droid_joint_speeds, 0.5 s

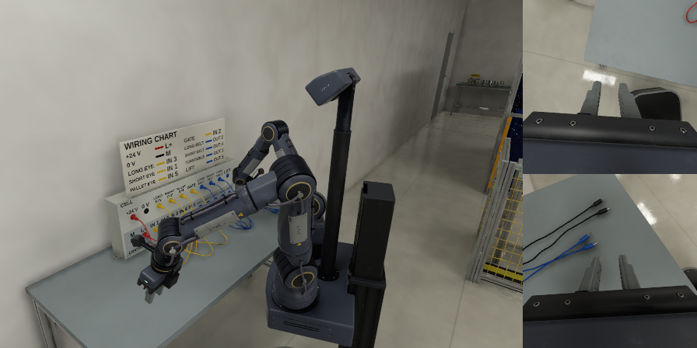R joints 0 34 -29 103 -51 67 142, 323 -485 143, -48 -53 -70, -75 67 0, 26. L joints 33 1 3 106 -3 47 -43, 407 409 254, 36 -8 -93, -20 -98 0, 26. Torso joints 531. Base. Camera -49 1029 890, 24 -90 -37, -96 -27 2

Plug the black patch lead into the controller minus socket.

[0.71, 0.30, -0.10, -0.72, 0.62, 0.27, -0.11, 0.76, 0.00, 0.00, 0.00, 0.00, 0.00, -0.01, 0.00, 0.77, 0.002, 0.000, 0.000, 0.000]
